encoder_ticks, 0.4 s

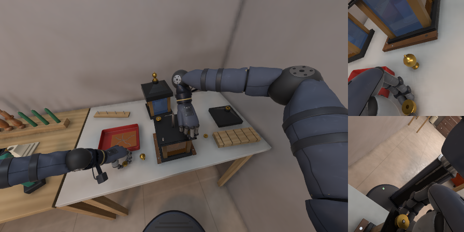R joints 102 15 -108 82 131 -102 -132, 444 -67 178, 0 0 -100, -96 -26 0, 15, tips 13 32 123, 22 64 124, 5 60 123, -10 40 61, -21 40 55. L joints 85 78 -123 131 39 -31 37, 379 243 15, 0 0 -100, -78 63 1, 18, tips 15 -29 124, 24 -62 126, 6 -63 125, -10 -43 57, -22 -41 52. Torso joints 695. Base. Head 0 45. Camera 132 2 589, 71 0 -70, 0 -100 0
3209,2216,821,2980,3541,885,550,15,13,32,123,22,64,124,5,60,123,-10,40,61,-21,40,55,3018,2937,654,3535,2492,1698,2471,18,15,-29,124,24,-62,126,6,-63,125,-10,-43,57,-22,-41,52,695,0,0,2048,2049,2558

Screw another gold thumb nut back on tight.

3225,2367,802,3075,3638,1159,960,2,18,45,119,22,57,123,6,58,122,-10,41,57,-21,41,52,3015,2937,654,3535,2487,1698,2474,4,16,-34,123,23,-59,125,6,-61,125,-10,-43,57,-21,-41,52,696,0,0,2048,2049,2558
